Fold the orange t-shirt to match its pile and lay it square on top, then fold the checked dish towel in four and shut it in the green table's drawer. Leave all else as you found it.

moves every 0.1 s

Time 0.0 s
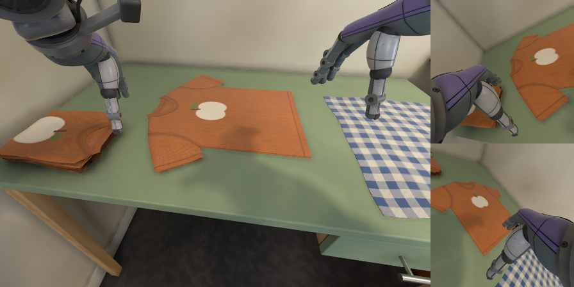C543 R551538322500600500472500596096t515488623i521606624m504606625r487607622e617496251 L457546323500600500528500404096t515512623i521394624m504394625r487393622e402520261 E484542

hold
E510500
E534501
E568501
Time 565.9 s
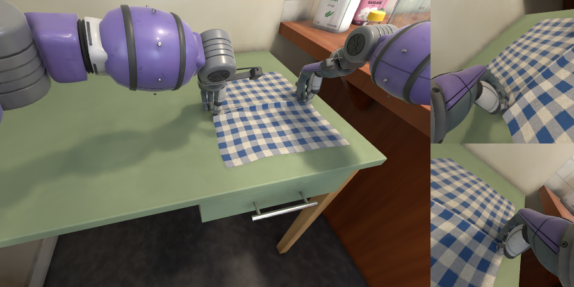C546 R568584380499600502476498597008t516538622i521560624m504563624r488560622e587532283 L500584364500600502514502401007t515461622i521439624m505438625r487440622e438521302 E506546

Rt499495502m500502501r500500499 L500504500t500509503r500496500
Rt500501500i500499500m500501500r500498500 Lt500509503
Rt500504499i500496499m500500499 L500504500t500511503m499499501
Rt500504499i500496499m500499500 Lt500508503i500501501m499501501r500501500
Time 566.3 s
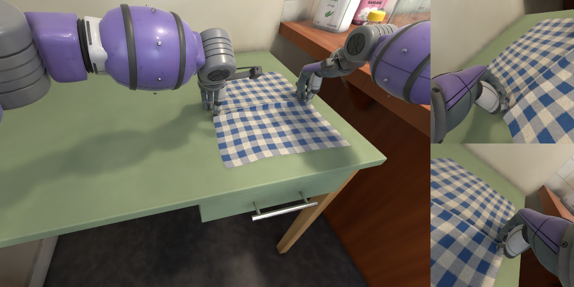C546 R568584380499600502476498597007t516539622i521560624m504563624r488559622e587532283 L500583364500600502514502401010t515463623i521437625m504438625r487437622e438521302 E506546

R500504500t501510497i500494498m500497499 L500503500t500502501i500501500m500501500r500505500
Rt501511496i500493498m500497499 Lt500495499i500505499m500502499r500506500
Rm500497500 Lt501494498i500505498m500503498r500505499
Rt501507497i499495499m500497500r500499500 Lm500503499
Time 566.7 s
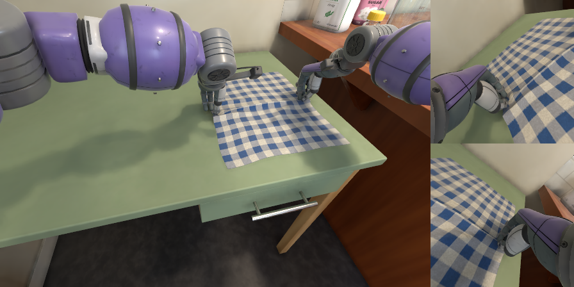C546 R568584380499600502476498597000t516546620i521556623m504561623r488559622e587532283 L500583364500600502514502401004t515459622i521441624m504440624r487442622e438521301 E506546

R501503500t501508497i499494498m500497500 Lt501493498i500504499
R501504500m500497500r500498500 Lt501492497i500505498m500503499
Rt502509497i500493498m500497500 L500502500t501489496i500507498m500504499
Rr500498500 L500503500t501489496m500504499r500501500
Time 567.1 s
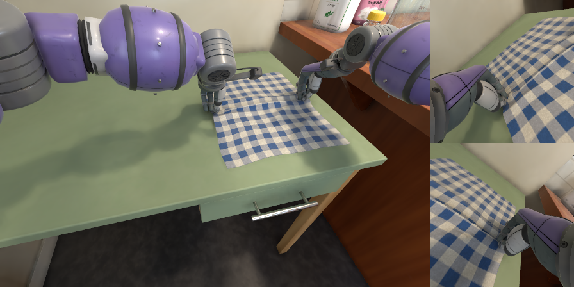C546 R568584380499600502476498597000t515547620i521555623m504557623r488557622e587532283 L500584364500600502514502401000t516453620i521444623m504444623r487443621e438521301 E506546

Rt502509497i500493498m500498500r500498500
Rm500498500r500498500 Lt501492497m500502500r500502500
Rt501506498i499494498m500499500 Lt501495498i499505498m500501500
Rt502507497i499493498m500499500r500499500 Lt501494498i499506498r500502500
Rt502508497i499492498m500499500r500499500 Lm500501500
Rt502510496i500491497m500498499 Lt502491496i500508498m500502500
Rt502512495i500490496m500497499r500499500 L500504500t502489495i500509497m500503499
Rr500499500 Lr500501500
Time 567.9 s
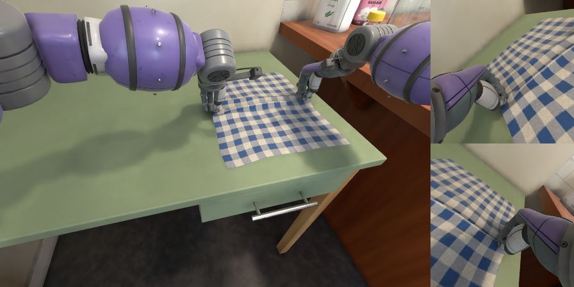C546 R568584380499600502476498597000t515548621i522554624m504555623r488554622e587532283 L499584364500600502514502401000t515452621i521445624m504446623r487446621e438521302 E506546

L500504500t502488495i499509497
R500504500r500499500 L500503500
hold
Li499510496m501503499r500501500
Lt503488494
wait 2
R500500500 L500499500
R500495500 L500494500
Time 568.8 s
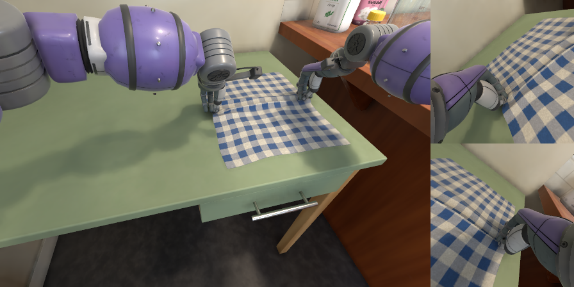C546 R568583380499600502476498597000t515548621i522555624m504554623r488553622e587532283 L499583364500600502514502401000t515451621i521444624m504447624r487448621e438521301 E506546

R499488500i498490496 L500487501
R499480500500500499500t503512495 L500480500
R499476500 L499477499
R499475501t500492504i500500501m500502502r500498500 L499476499499500500500t500508504i500499501m500499502r500502500
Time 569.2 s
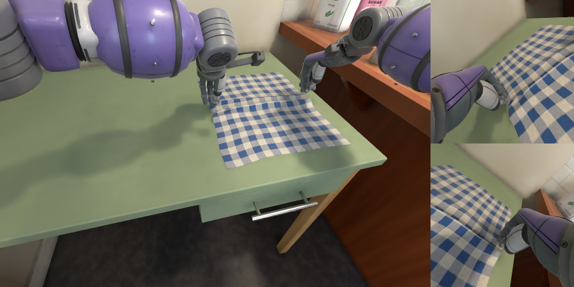C546 R568575380500600502476498597000t515548621i521556625m504555623r488553622e587529283 L499575364500600502514502401000t515452621i521444625m504447624r487448621e437518301 E506546

R499484500t500495504i500497501m500499502 L499484500t500505504i500502501m500502502r500504500
Ri500496500m500498501 Li500503501r500501500
Rt501500500i500495499m500496500 Li500505500m500503500
R500500500t501506498i500495499m500499500 Lt501495498i500504498m500502499
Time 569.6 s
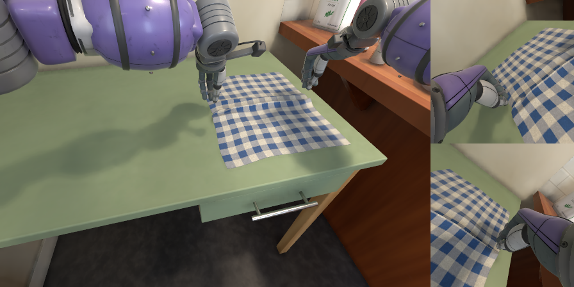C546 R568573380500600502476499597000t514542625i521553626m504553625r488551622e587527283 L499573363500600501514501401000t515457625i521446626m504449626r487450621e437516300 E506546

Rt501505498i500497499r500501500 L500500500t501489496i499507497m500504498
Rt501502499i500498499 Lt500496498i500503499m500502499
Rt501494500i500505500m500504500r500506500 Lt500498499i500502499m500501499r500499500
Rt501495500i500503500m500502500r500504500 Lt501500500m500500499
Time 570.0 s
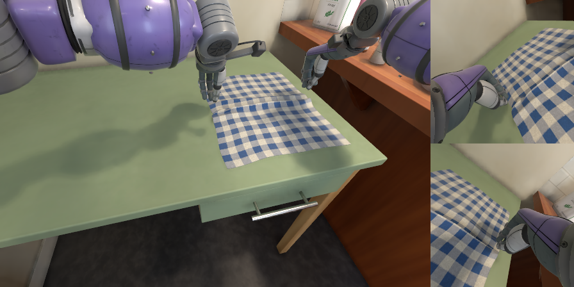C546 R568572380500600502476499597000t515541624i521555626m504555625r488554622e587527283 L499572363500600501514501401000t515457624i521446625m504449625r487449621e437516300 E506546

Rt500493500i500504500m500504500r500506500 Lt500507500i500497500m500494500r500493500
Rt500496500m500502500r500503500 L500500500500499500500t500508500i500496500
Rt500494500i500505500m500505500r500506500 Li500496500m500494500r500494500
Rt500497500i500503500m500503500r500503500 Lt500505500i500496500m500496500r500496501
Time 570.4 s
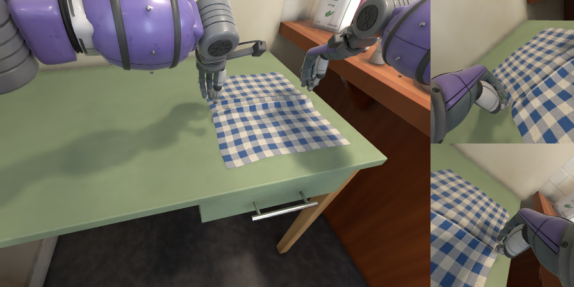C546 R568572380500600502476499597010t515534624i521560626m504559625r488560622e587527283 L499572363500600501515501401007t515464624i521442625m504442625r487442621e437516300 E506546

R500501500t500495500i500505500m500505500r500505500 Lt500505500i500495500m500495500r500495500
Rt500498500i500502500m500502500r500502500 L500501500
Rt500495500i500505500m500505500r500505500 L501501500500499500500t500505500i500495500m500495500r500495500
R499500500t500498500i500502500m500502500r500502500
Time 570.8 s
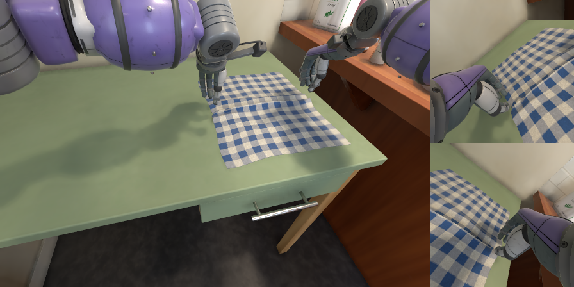C546 R568573380500600502476499597017t515531624i521563626m504563625r488564622e587527283 L499573363500600501515501401016t515469624i521437625m504438625r487437621e437516300 E506546

Rt500495500i500505500m500505500r500505500 Lt500505500i500495500m500494500r500495500
R499501501t500498500i500502500m500502500r500502500 L500501501501499500500t500503500i500497500m500497500
Rt500495500i500505500m500505500r500505500 Lt500506500i500495500m500495500r500495500
R500501500t500498500i500502500m500502500r500502500 Lt500503500i500497500m500498500r500497500
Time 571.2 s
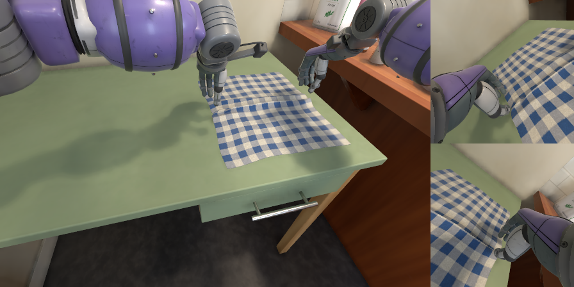C546 R567573380500600502476499597028t515525624i521569626m504568625r488569622e587527283 L499573364500600502516502401029t515475624i521431625m504431625r487431621e438516301 E506546

Rt500495500i500505500m500505500r500505500 L501501500t500506500i500495500m500495500r500495500
R500501500t500498500i500502500m500502500r500502500 L501501500500499500500t500502500i500498500m500497500r500498500
Rt500495500i500505500m500505500r500505500 Lt501506500i500495500m500494500r500495500
R499501500t500498500i500502500m500502500r500502500 L500501500t501502500i500498500m500498500r500498500
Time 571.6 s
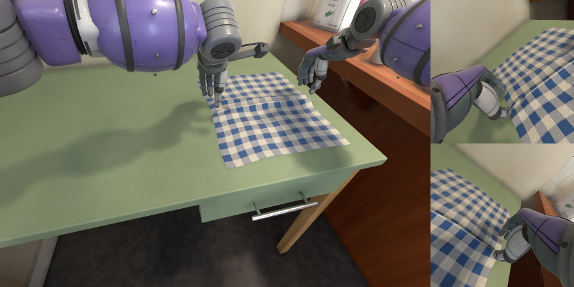C546 R567573380500600502476499597036t514521624i521573626m504573625r487574622e587527283 L500573364500600502517502402039t515480624i521426625m504426625r487426621e438516301 E506546

R500501500t500494500i500505500m500505500r500505500 L500502500500499500500t500506500i500495500m500495500r501494500
R500501500t501498500i500501500m500502500r500501500 L501502500t500501500i500498500m500498500r501498500
R500502500t501495500i500504500m500505500r500504500 L501501501500499500500t500506500i500494500m500495500r500494500
R499502500t500499500i500501500m500502500r500501500 L501501501t500501500i500498500m500498500r500498500
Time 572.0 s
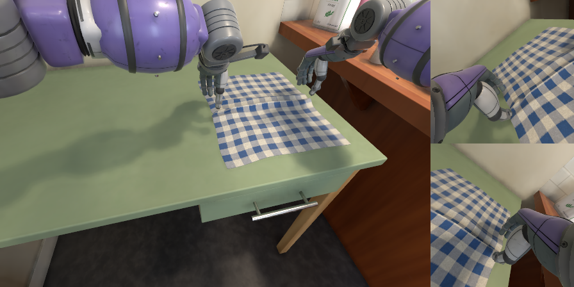C546 R567574380500600502476498597043t515518624i521576626m504576625r487577622e587528283 L500574364500600502518502402045t515483624i521423625m504423625r488422621e439517301 E506546

R499504500t500495500i500505500m500505500r500505500 L501503500500499500500t500506500i500495500m500495500r500495500
R499506500t500499500i500502500m500501500r500502500 L501507500t500501500i500499500m500498500r500498500
R500509500t500495500i500505500m500504500r500505500 L500510501500499500500t500506500i500495500m500495500r500495500
R500511500t500499500i500501500m500501500r500501500 L500511501t500502500i499499500m500498500r500499500
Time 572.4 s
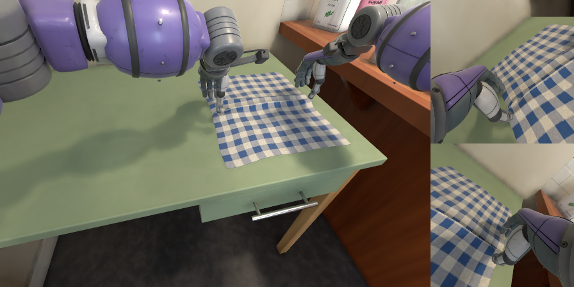C546 R567576380500600502476498597051t515514624i521580626m504580625r487581622e587529283 L500576364500600502519502402054t515487624i522419625m504418625r488417621e440518301 E506546

R500510500t500494500i500505500m500505500r500505500 L501509500500499500500t500505500i499495500m500495500r500496500
R500508500 L501508500t500505500i500495500m500495500r500495500
R500504501 Lm500496500
L500502500r500498500
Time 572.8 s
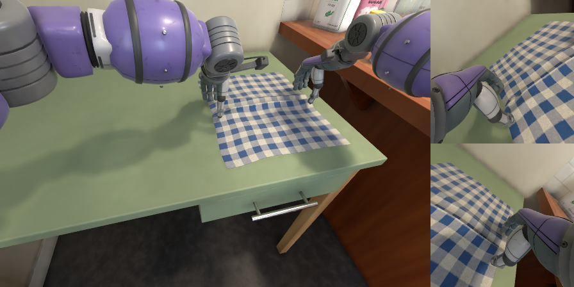C546 R567579381500600502476498597061t515509624i521585626m504585625r487585622e587531283 L500579364500600502520502402066t515493624i521413625m504412625r488412622e440520302 E506546

L500500500
hold
hold
R500502500 L500502500
R500506500 L500506500
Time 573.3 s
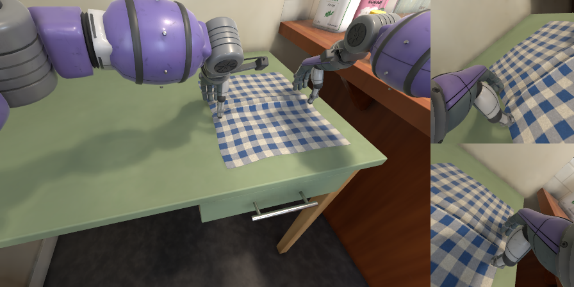C546 R567580381500600502476498597061t515509624i521585626m504585625r487585622e587531284 L500580364500600502520502402067t515494624i521413625m504412625r488412622e440520302 E506546

R500510500 L500509500
R500510500 L500510500
R500508500 L500508500
R500505500 L500506500
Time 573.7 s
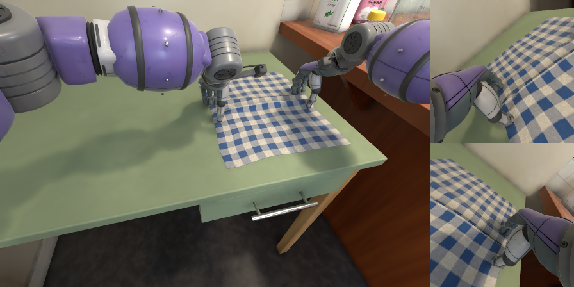C546 R567583381500600502476498597061t515508624i521585626m504585625r487585622e586533284 L500583364500600502520502402067t515494624i521413625m504412625r488412622e440522302 E506546

R500504500 L500504500
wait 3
L500503500
Rt501499501
Rm501501500 Lt501501501
hold
hold
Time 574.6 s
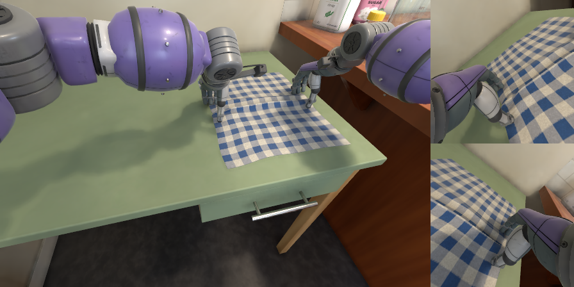C546 R567583381500600501476499597061t514509625i521585626m505586625r487585622e586533284 L500583364500600502520502402066t515494625i521413625m504412625r488412622e440522302 E506546

Rt502499500
Rm499500500r500498500
Rt501504500i500497500m499498500r500495500
Rt501509500i500495500m500497500r500495500 Lt502503500i500498500m500499500r500498500
Rt501507500i500496500r500498500 Lt502504499m500498500
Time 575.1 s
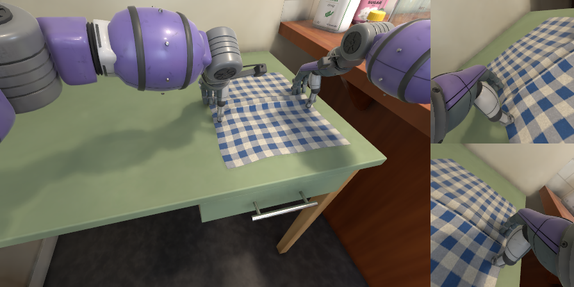C546 R567583381500600501476499597056t514511625i521581626m504584625r487581622e586533284 L500583365500600502520502402068t515494625i521411625m504412625r488411622e440522302 E506546

Rt501502500i500501500m500501500r500503500
Rt501496500i500506500m500503500r500506500
Rt501495500i500506500m500504500r500506500 Lt501503500
Rt501494500
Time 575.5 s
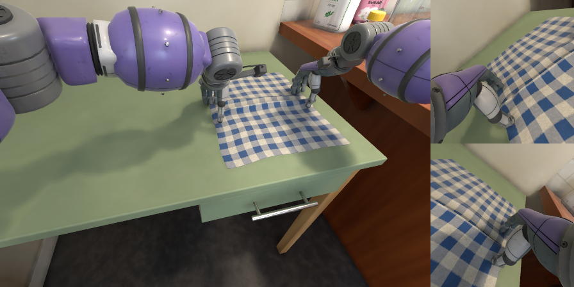C546 R567583381500600501476499597061t514510624i521586626m504587625r487587622e586533284 L500583364500600502520502402071t515497624i521411625m504410625r488410622e440522302 E506546

Rt501494500
Rt501494500
hold
Rt501494499i500503499m500502500r500503500 Lt501503500i500498500m500497500r500498500
Rt501494499
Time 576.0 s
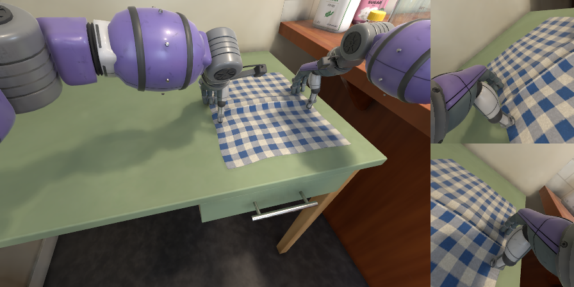C546 R567583381500600501476499597068t515505624i521588625m504588625r487588622e586533284 L500583364500600502520502402072t515497624i521410625m504410625r488409622e440522302 E506546

Ri500502500m500502500r500502500 Lm500497501
Rt501497500 L500504500m500499501
Rt500496500i500502500m500505500r500502500 Lt500504500i500498500m500497500r500498500
R501504500 L500503500m500497500
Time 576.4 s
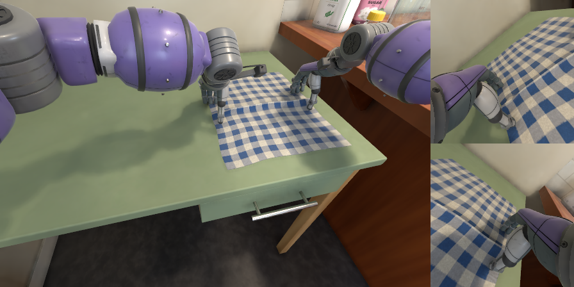C546 R567584381500600502476498597076t515500624i521591625m504591625r487591622e586533284 L500583365500600502520502402078t515500624i521408625m504407625r487407622e440522302 E506546

Rm500505500 Lm500497500
Rt500499501m500503501 Lt501502500i500499500r500499500
Rt500498501i500502501m500504501r500502500 Lt501504500i500498500m500496500r500498500
R501505500t500499501 L500504500t500502500m500497500r500499500
R501505500t500496500i500503500m500505500r500504500 Lt500504500i500497500m500495500r500497500
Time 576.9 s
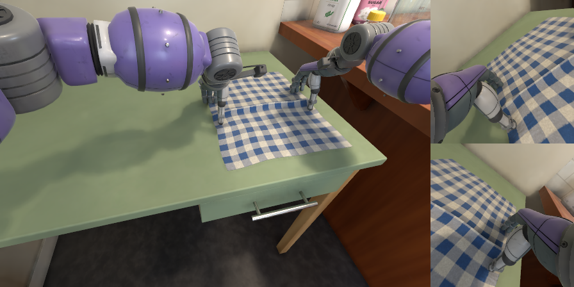C546 R567583381500600502476498597081t515498625i521594626m504595626r487593622e586533284 L500583365500600502520502402084t515503624i521406625m504403625r487405622e440522302 E506546

Rt501495500i500503500m500506500r500504500 L500503500m500497500r500498500
Rt501494499i500504500m500506500r500504500 Lt500505500i500496500m500495500r500496500
R501504499t501495499i500504500m500506500r500504500 Li500498500
Rt500496499r500503500 Lt500504499i500497500m501495500r500496500
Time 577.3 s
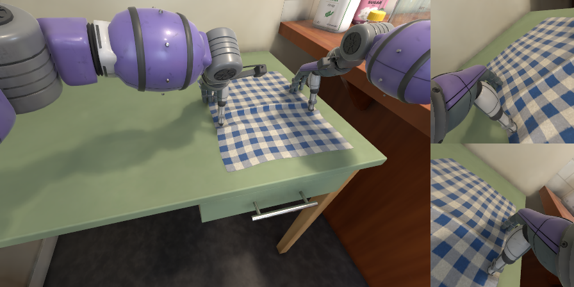C546 R567583381500600502476499597092t515493624i522598626m504602625r487598622e586533284 L500583365500600502520502402093t515508624i521401625m504399625r487401622e440522302 E506546

Rt500496499i499502500m500504499r500503500 L500504500t501503499i500497500r500497500
Rt500496499i499503500m500504499r500503500 Lt501504499i500497500m500496500r500496500
R500504500 L500503500t501502499m500498500r500498500
Rt501496499i500503499m500504500r500503500 Lt501504498i499498499m500495500r500497500
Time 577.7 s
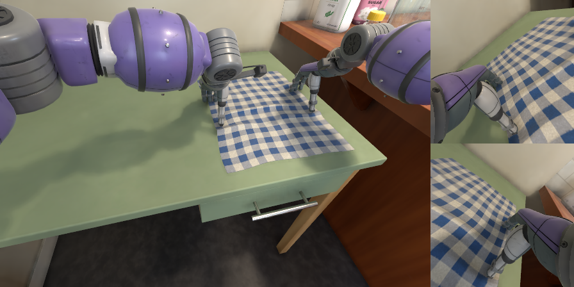C546 R567584381500600502476498597096t515489624i521602625m504605625r487602622e586533284 L500584365500600502520502402096t515510624i522398625m504396625r487397622e440522302 E506546

Rt501497499
R501504500m500502500
Rm500501500 Li500499500m499498500
Rm500500501 Lt500499500
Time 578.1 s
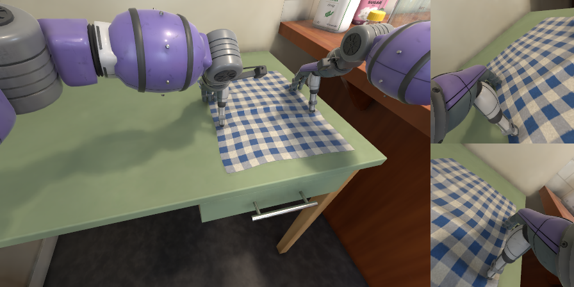C546 R567584381500600502476498597096t515488623i521604625m504607625r487604622e586533284 L501584364500600502520502402096t516513622i521396624m504393625r487395622e440523302 E506546

Rt500499500 L500503500t500497501m499499500
R500505500t501500500 Lt500496501m499500500
Rt500501500m500499500 L499504501t500494501m500501500
L499503501t500494501m500502500
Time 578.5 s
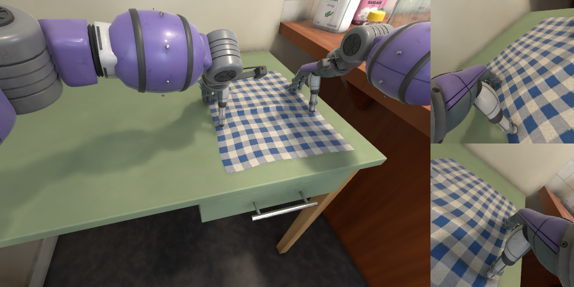C546 R567584381500600502476498597096t515487623i521604625m504606625r487604622e586533284 L501584365500600502520502402096t516510623i521396625m504393625r487395622e440523302 E506546

Rt500502501
R501504500t500503501m500499500 Lm500503500
Rm500498500
Rt500504501 Lt499498501m500503501
L500504500
Rt500504501 Lm500503501
Rt500505501m500498501
R500505500t500505501m500497501 L499504500t499497501m500503501
Rt500505501 Lt499498500
Rt500505501 Lm500504501
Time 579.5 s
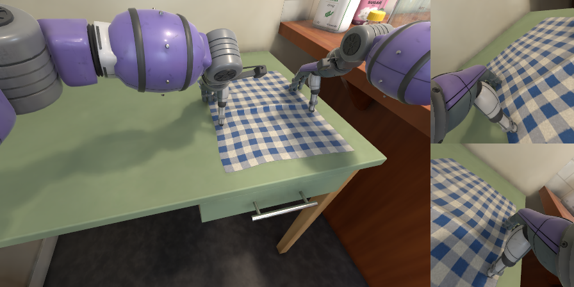C546 R567584381500600502476498597096t515490623i521604625m504605625r487604622e586533284 L501584364500600502520502402096t515508623i521396625m504394625r487395622e440523302 E506546

R501504500 L500503501
Rm500497501
Rt501503500 L500504500t500498501
Lm500504500
Rm500497500
L499503500
hold
Lm500501501
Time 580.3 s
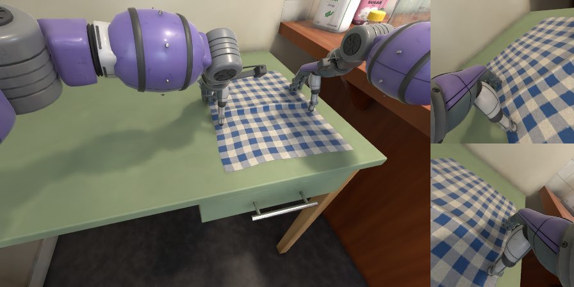C546 R567584381500600502476498597096t516492623i521604625m504604625r487604622e586533284 L500584364500600502520502402095t515507624i521396625m504397626r487395622e440523302 E506546

Rm500498501 L500504500t500499500
hold
R500505500 Lm499500500
L500503500m500499500
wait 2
L500504501m500499500
R501504499m500499501 Lt501500500
hold
Lm500499500
R500505500m500499500 L499503501
Lm500499500
hold
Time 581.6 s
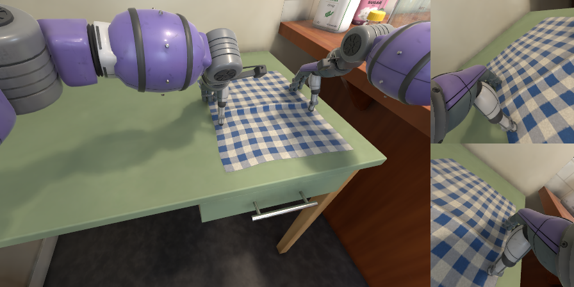C546 R567584381500600503476498597096t515493623i521604625m504604626r487604622e587533284 L500584365500600502520502402096t515507624i521396625m504396625r487395622e440523302 E506546

hold
L500503500
hold
hold
L500504501
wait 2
L500503500
hold
Rt500504502i500499501m500495500r500497500 Lt501498501i500501501m500504501r500503500
Rt500501501i500501500m500501500r500502500 Lt501501500i500499500m500498501r500498500
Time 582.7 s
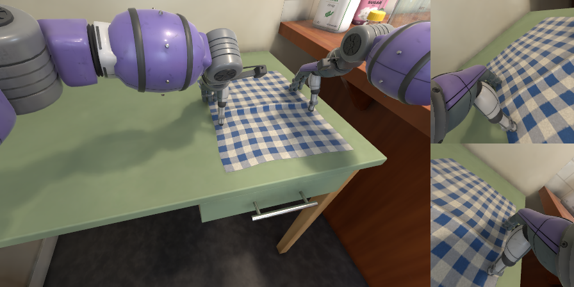C546 R567584381500600502476498597095t515493624i521604625m504602625r487603622e586533284 L501584364500600502520502402096t515507624i521396625m504396625r487397622e440523302 E506546

Rt501499500i500501499m500503500 Li500498499
R501504500 Lt501501499m501497500
Rm500503500
Rm500502500
